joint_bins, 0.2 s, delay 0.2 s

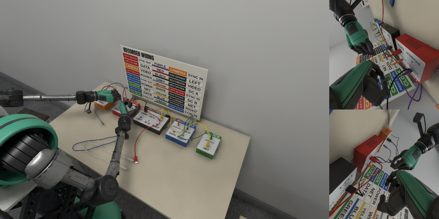R joints 14 33 -33 95 -5 0 -48, 595 -141 145, 99 -13 -7, 13 99 0, 15, tips 17 26 106, 17 69 108, 6 44 74, -10 40 66, -21 39 59. L joints 46 31 -68 87 -19 -15 -9, 619 9 145, 97 2 -26, -2 100 1, 0, tips 19 -35 106, 19 -56 108, 7 -45 62, -10 -42 56, -22 -42 51. Torso joints 318. Base. Camera -28 -717 917, 61 36 -70, 50 -86 -1

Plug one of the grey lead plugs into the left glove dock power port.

128 128 128 128 128 128 128 41 128 128 128 128 128 128 128 128 128 128 128 128 128 128 128 114 117 142 115 110 139 125 0 128 128 128 128 128 128 128 128 128 128 128 128 128 128 128 128 128 128 128
